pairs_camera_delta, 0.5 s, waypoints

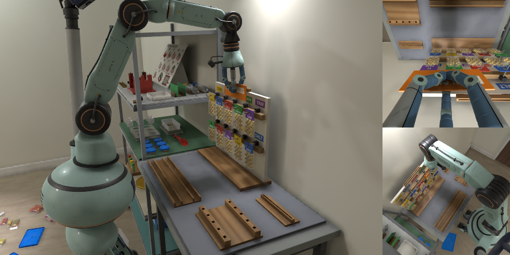R 170 -152 1148, 12 93 34, 14 -35 93, 0, tips 0 -7 146, 6 3 146, -9 5 146. Base. Camera 636, -4 -95 -31

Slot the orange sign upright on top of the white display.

position x=+23 y=-72 z=+87 rotation rx=+0.3 ry=-0.1 rz=+0.1 grip=+5 thumb thumb_x=+0 thumb_y=+14 thumb_z=-8 index index_x=-18 index_y=-9 index_z=-12 middle middle_x=+18 middle_y=-11 middle_z=-13
